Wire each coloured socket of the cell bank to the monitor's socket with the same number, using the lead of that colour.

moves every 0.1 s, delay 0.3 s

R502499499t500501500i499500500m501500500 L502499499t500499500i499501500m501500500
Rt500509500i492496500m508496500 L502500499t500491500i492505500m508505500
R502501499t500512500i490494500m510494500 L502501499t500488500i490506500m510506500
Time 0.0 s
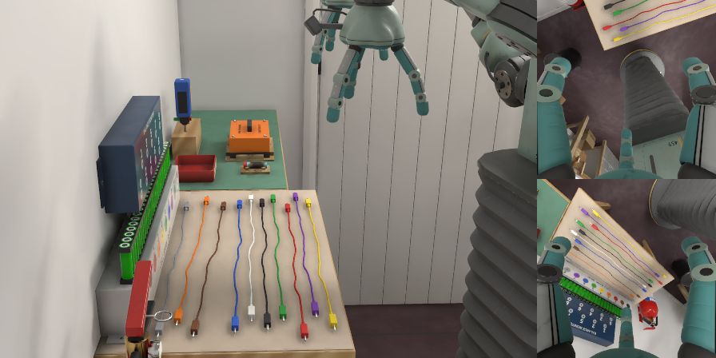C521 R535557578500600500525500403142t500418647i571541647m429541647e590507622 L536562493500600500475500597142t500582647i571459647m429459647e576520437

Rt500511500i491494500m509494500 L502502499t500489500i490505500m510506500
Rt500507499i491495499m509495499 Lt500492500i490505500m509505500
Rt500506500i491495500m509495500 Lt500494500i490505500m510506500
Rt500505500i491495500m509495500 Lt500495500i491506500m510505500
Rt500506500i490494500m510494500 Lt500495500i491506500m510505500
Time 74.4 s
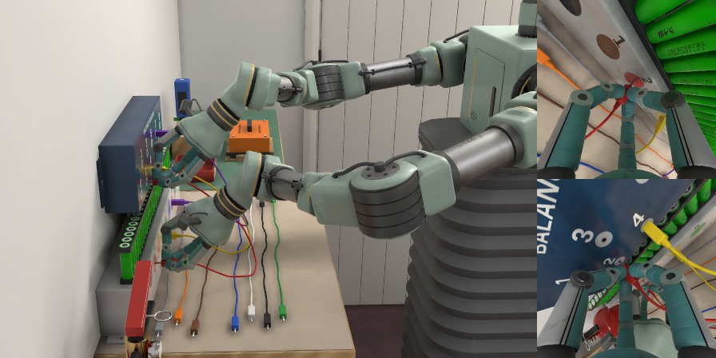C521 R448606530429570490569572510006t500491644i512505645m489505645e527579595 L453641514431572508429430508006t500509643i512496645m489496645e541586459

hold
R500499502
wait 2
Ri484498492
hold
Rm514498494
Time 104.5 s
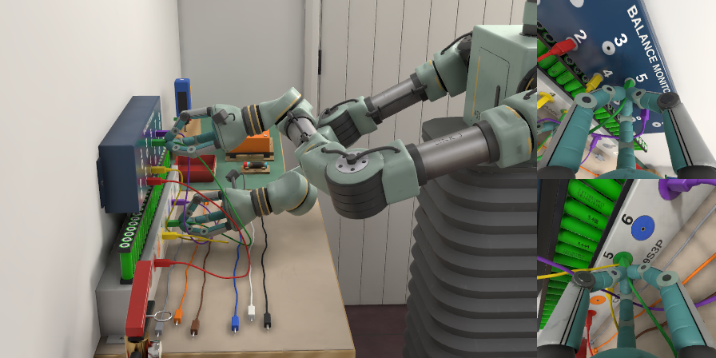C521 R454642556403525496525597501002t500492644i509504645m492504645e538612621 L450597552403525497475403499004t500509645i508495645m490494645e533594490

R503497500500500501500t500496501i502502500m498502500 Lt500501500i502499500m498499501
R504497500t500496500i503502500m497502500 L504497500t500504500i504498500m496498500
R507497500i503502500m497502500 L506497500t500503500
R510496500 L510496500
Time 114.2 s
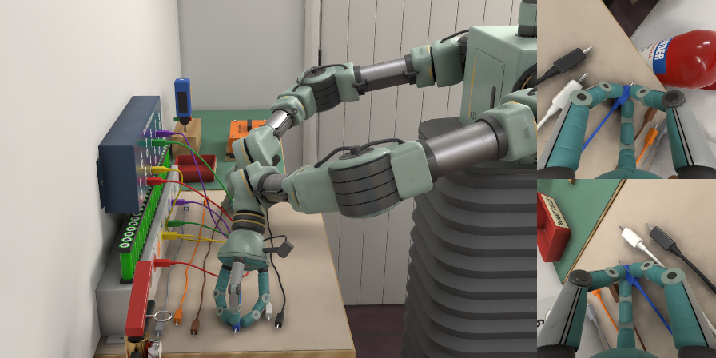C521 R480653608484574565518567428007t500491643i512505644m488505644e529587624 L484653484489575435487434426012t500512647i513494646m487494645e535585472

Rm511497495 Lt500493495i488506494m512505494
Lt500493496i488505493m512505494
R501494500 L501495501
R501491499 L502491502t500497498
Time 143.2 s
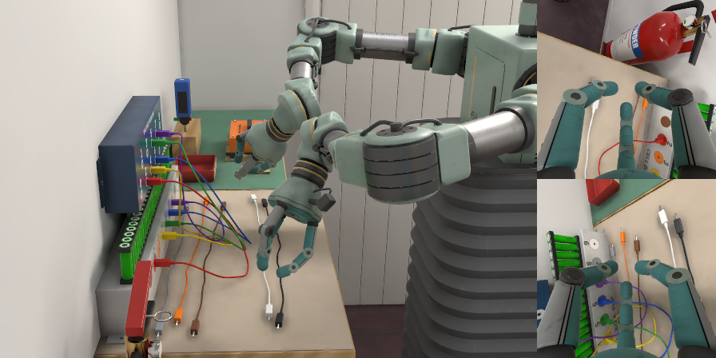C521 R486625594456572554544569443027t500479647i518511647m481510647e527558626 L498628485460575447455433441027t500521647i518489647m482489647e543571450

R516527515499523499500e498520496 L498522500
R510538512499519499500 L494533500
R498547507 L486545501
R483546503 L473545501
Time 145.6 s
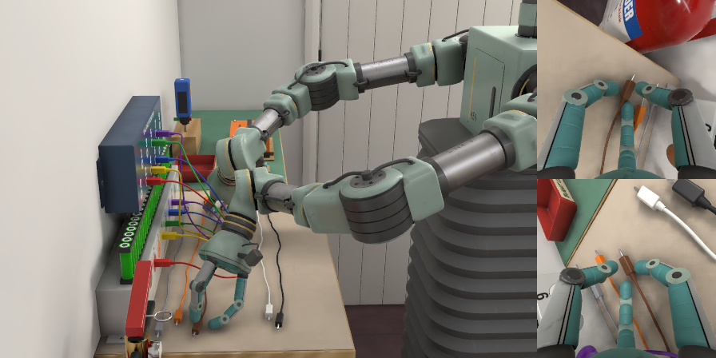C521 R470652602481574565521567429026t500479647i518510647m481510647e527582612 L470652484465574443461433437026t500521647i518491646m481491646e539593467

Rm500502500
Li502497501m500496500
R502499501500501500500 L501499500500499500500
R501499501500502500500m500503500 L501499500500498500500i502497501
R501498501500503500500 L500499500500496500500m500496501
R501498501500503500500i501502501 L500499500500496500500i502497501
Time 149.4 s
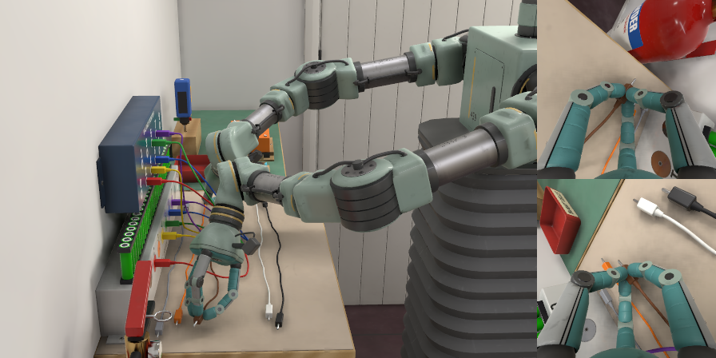C521 R470648603489574566512567427005t500493643i511504645m488504645e526581609 L469648483475575438472433431006t500508643i512496645m489496644e536591473

Li487501494
Rm514497493
R503498501 L503498501
hold
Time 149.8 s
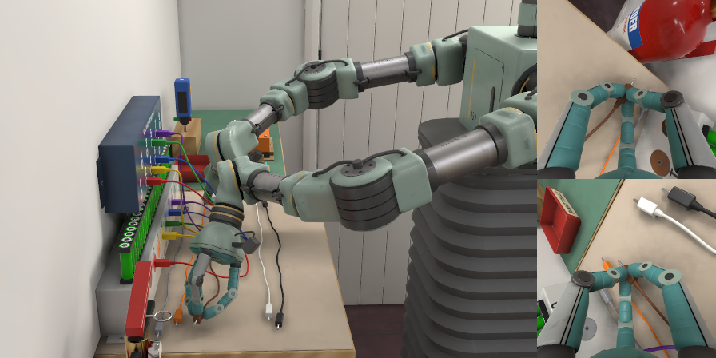C521 R470648603489574566512567427005t500493643i511504645m488504645e526581609 L469648483475575438472433431006t500508643i512496645m489496644e536591473

hold
Li486501493
hold
hold
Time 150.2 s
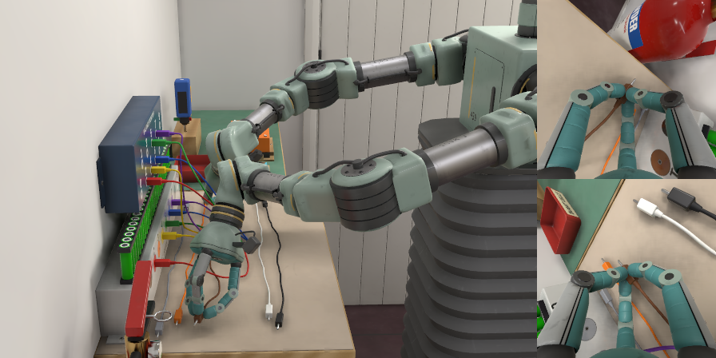C521 R470648603489574566512567427005t500493643i511504645m488505645e526581610 L469648483475575438472433431006t500508643i512496645m489496644e536591473

R507497500500498500500i485498492 L509497500500502500500m512502494
R514497501500496500500 L516497501500503500500
R525495501500492500500 L529496502500506500500
R535494501500489501500t500501500m515497493 L539495503500509501500
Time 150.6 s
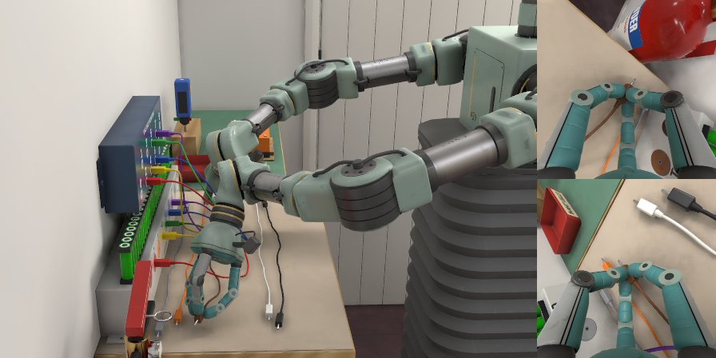C521 R470648603489574566513567427005t500493643i511504645m488505645e526581610 L470648483475575439471433431006t500508643i512496645m489496645e536591473

R547493501501486501500 L552493504500512501500
R554492500501483501500 L560491505500515500500t500500501
R557489496501480500500 L564490506500517500500m513502494
R553484490500478500500 L560488506500519500500i486501493
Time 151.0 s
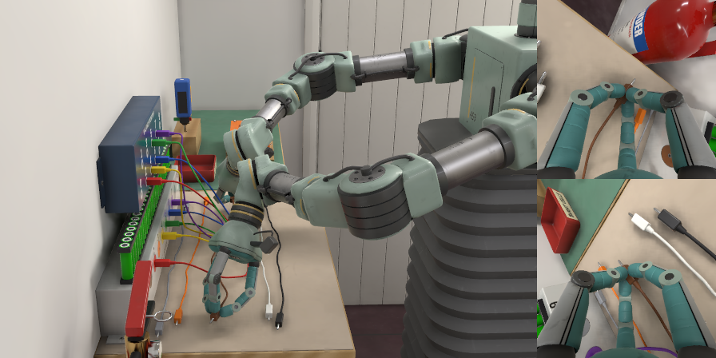C521 R479647603481574565520567429005t500493644i511504645m488505645e526576621 L480647484469574441466433434006t500508643i512496645m489496645e540590463

R539475481501477500500i485497492m515497492 L546486506499520500500
R523466472501476500500 L528484506499520500500t500500499
R504459464501476500500 L507483505499520500500
R491454458501477500500e498480489 L491482504500519500500
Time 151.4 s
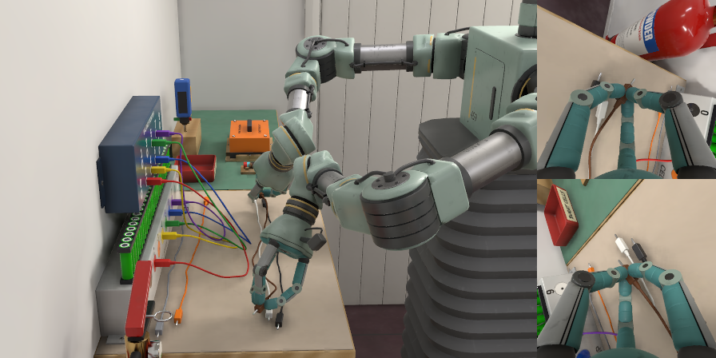C521 R496642601465573559535568436005t500493644i511504645m488505645e527568629 L499644486456574449453433443006t500508643i512496645m489495645e546588451

R484452456501478500500e498483487 L483481504500519500500
R482451454501478500500e498486485 L481480505500519501500
R483450454500478501500i485498493e498488484 L481479506500519501500t500501501
R485451453500478501500i485498492m515498492e499489484 L483480506499519501500i485501493
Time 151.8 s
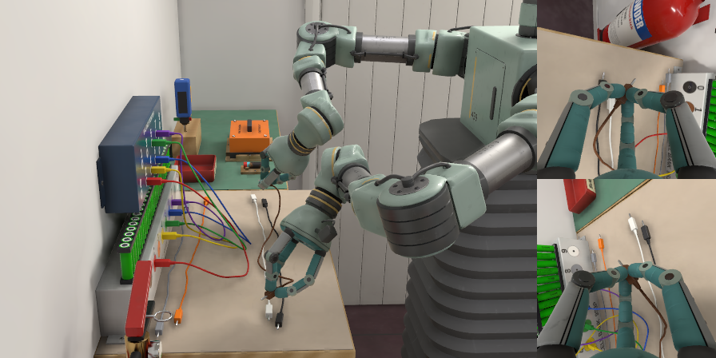C521 R495629588451573548551569448005t500493644i511504645m488505645e527561625 L498639488446574459442433455006t500508643i512496645m489495645e550587445

R486452453500479501500t500501500e499491484 L484481507499518501500
R487453452500479501500t500500501e499494483 L485482507499518501500
R488452451500479501500m515498493e498498481 L485481508500518501500
R488452450500479502500t500500499i484498492 L485481508500518501500
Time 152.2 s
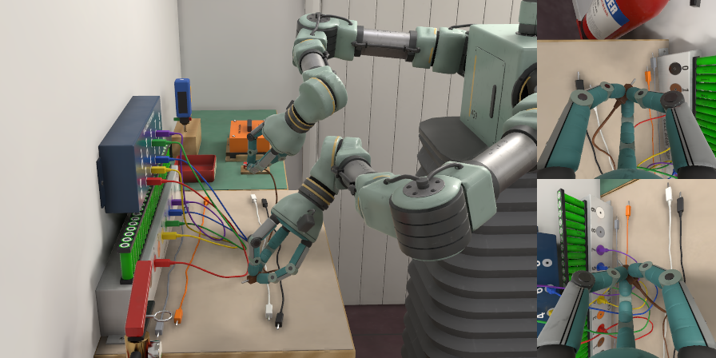C521 R488613571440572535562569463005t500493644i511505645m489505645e526555620 L492633490438573471434432469006t500509643i512496645m489495645e552586441

R489455450501478501500 L486483508500518501500
R489457449501478501500 L486485509500519501500
R488458448500478501500t500500501 L485487510500519501500m513503493
R485460447500478502500 L482490511500519501500
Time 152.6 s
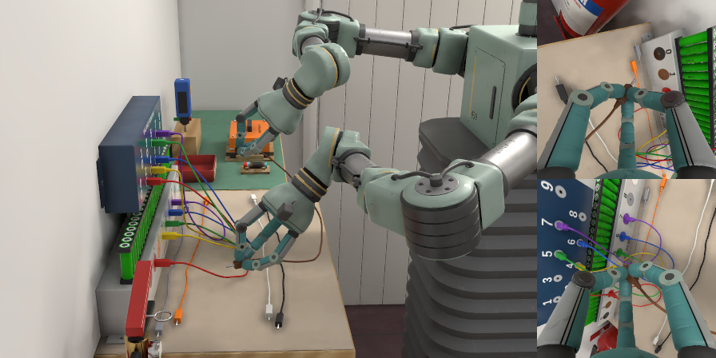C521 R483596552432571518569570481005t500493643i511505645m489505645e526553613 L486627493433573486429431484006t500509643i512496645m489495645e555583438

R480467446500478502500 L478496512500518500500
R473476449500479501500m515497492 L473504512500517500500
R463496459500484501500 L466517511500514500500
R455514473500490501500 L461529509500509501500
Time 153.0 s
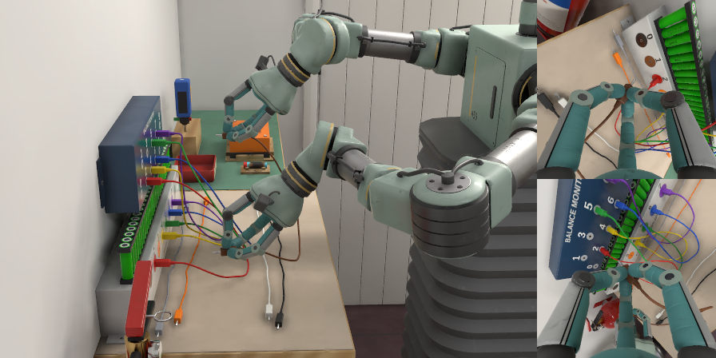C521 R478584533429571501571571499005t500493644i511505645m488505645e526554603 L479624496431573501427431500006t500509643i512496645m489496644e556582436

R454528486 L462535508
R457531494t500499500 L466534506
R466527498 L474527505
R475520500 L481520504
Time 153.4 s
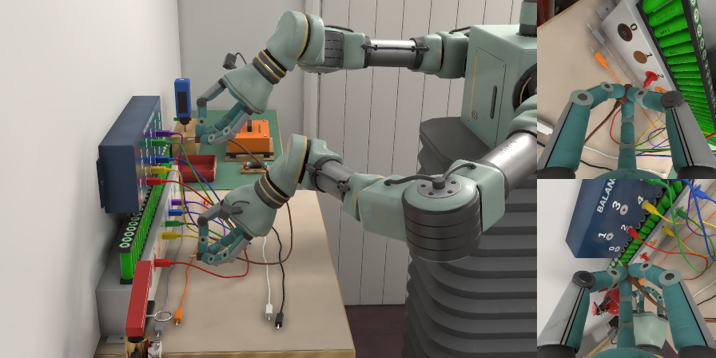C521 R465586524430571493571571507005t500493644i511505645m488505645e526561593 L468632499431572508428431507006t500509643i512496645m489496644e553586441

R486511501 L490511502
R495505501i484499492
L500500501
hold
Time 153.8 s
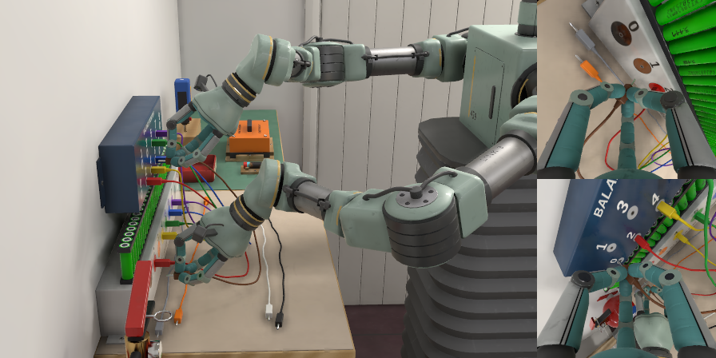C521 R455594523429570493570571508005t500492644i511505645m489505645e527566589 L460641500431572508428431507006t500509643i512496645m489496644e550590446

hold
hold
hold
hold
R502499502 L501498501
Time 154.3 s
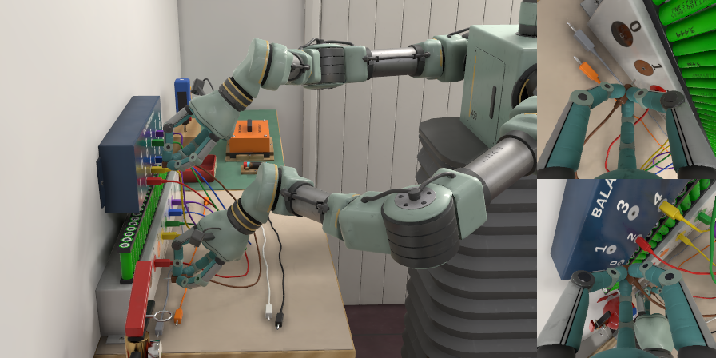C521 R454595523429570493570571508006t500492644i511505645m488505645e527567589 L459641500431572508428431507006t500509643i512496645m489496644e550591446

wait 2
R497498502 L496498502
R493498503 L492498502
R490498502 L489497502
R491498502500501501500 L490497501
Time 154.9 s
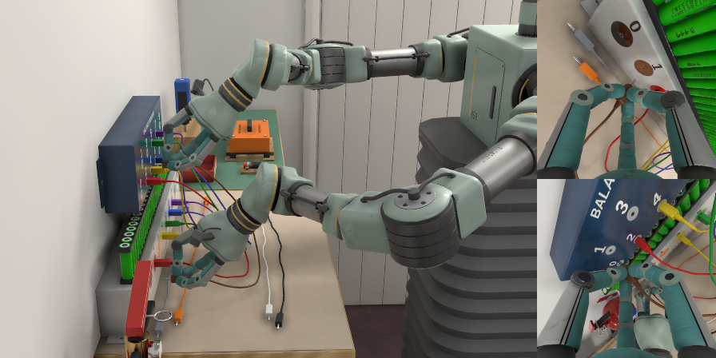C521 R454595523429570493570571507006t500492644i511505645m488505645e527567589 L459641500431572508428431507006t500509643i512496645m489496644e550590446

R492498502i484498492 L491497501
R494498501t500499501 L493498501
R494498501 L494498501
R495498501 L494499501
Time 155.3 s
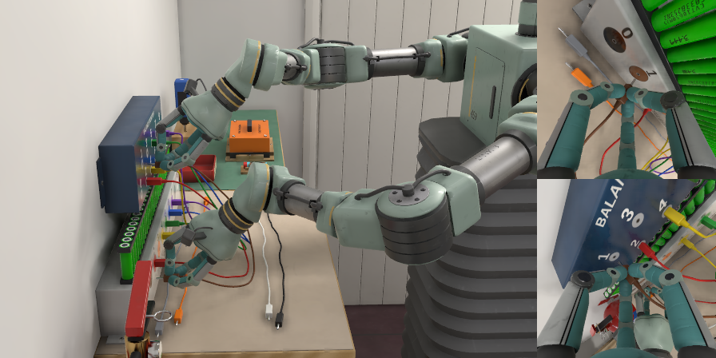C521 R450595523429570494570572507006t500492644i511505645m488505645e527566587 L455641500431572508428431507006t500509643i512496645m489496644e548590449

hold
hold
L500498501i485501493
hold
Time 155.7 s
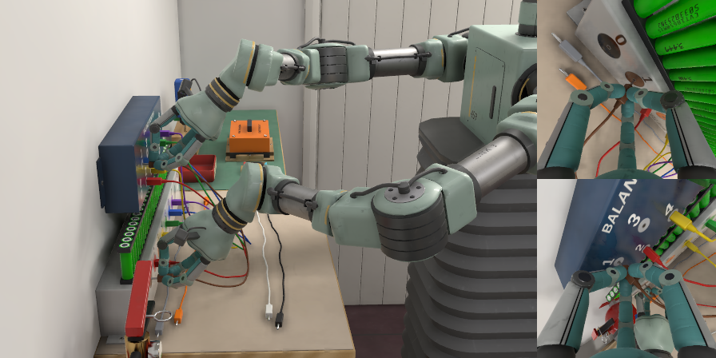C521 R448595523429570494569572507006t500492645i511505645m489505645e528566585 L453641500431572508428431507006t500509643i512495645m489495645e547590450

hold
hold
R500499502t500502499i480496489m518496490 L499498501t500498499i483503491m516504492
R499499502t500506497i477495486m521494487 L498498501t500495497i480504488m519505489
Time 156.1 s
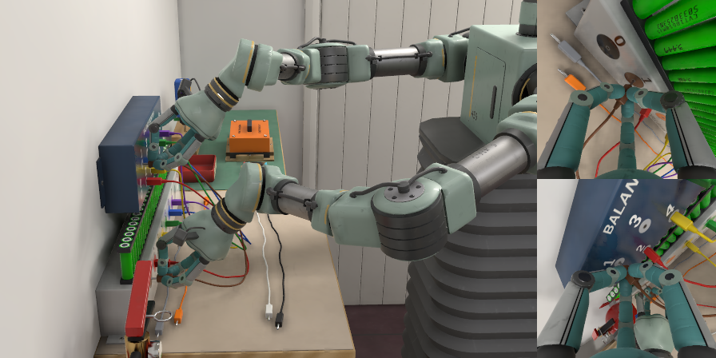C521 R448595523429570494569572507006t500492645i511505645m489505645e528566585 L453641500431572508428431507007t500509643i511495645m488495645e547590450

R497499502m522494487 L496498501t500495497
R495499502 L495498501m520505488
R494499503i478495487m521495488 L493498501t500498499i480505488
R493499503 L492499501
Rm521494488
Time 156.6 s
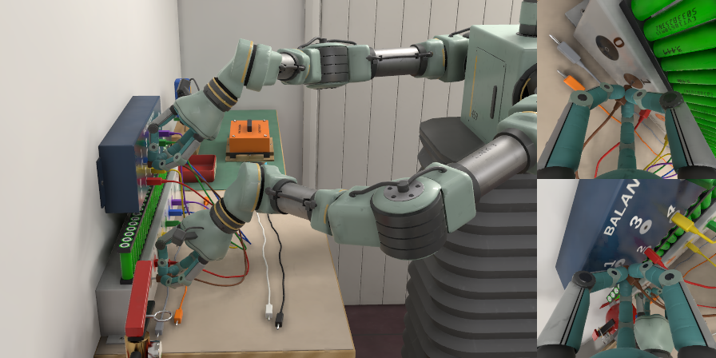C521 R447595523429570494569572507004t500494644i511505645m489505645e528565585 L452640500431572508428431507004t500506642i511495644m489495644e546590451

Rt500503498 Lt500499500m520505489
hold
hold
hold
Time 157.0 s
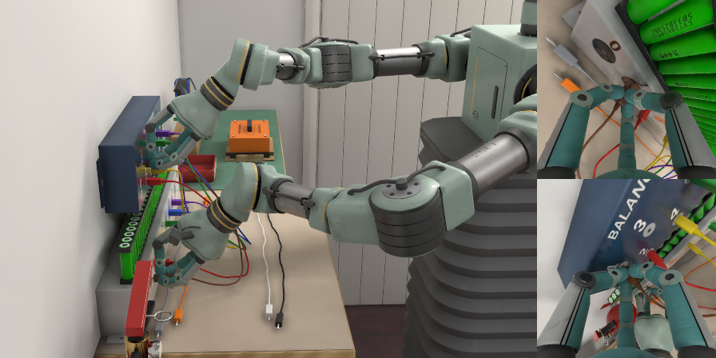C521 R446595523429570493569572507004t500494644i511505645m489506645e529565583 L451640500431572508428431507004t500506642i511494644m488495644e546590452

Rt500502499i477495487
Rt500501499i483496490m516494491 Li485505492m515505492
R499499502t500501500i494499498m506498498 L499499501i495502498m506501498
R501499502t500499500i501500500m499500500 L500498501t500501500i501500500m499500500
Rt500498500i502501500m499501500 Lt500503500i502499500m498499500
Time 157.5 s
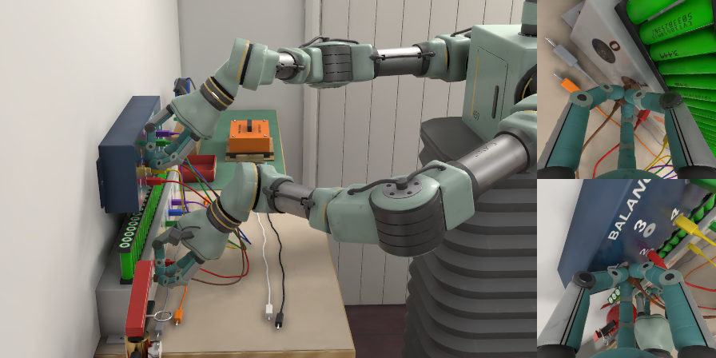C521 R446595523429570493569572507004t500494643i511505645m489506645e529565583 L451640500431572508428431507004t500505642i511494644m488495644e546590452

Rt500496500i502501500m498501500
R502498502t500496501i502502500m498502500 L502498501
hold
Rt500498500i501500500
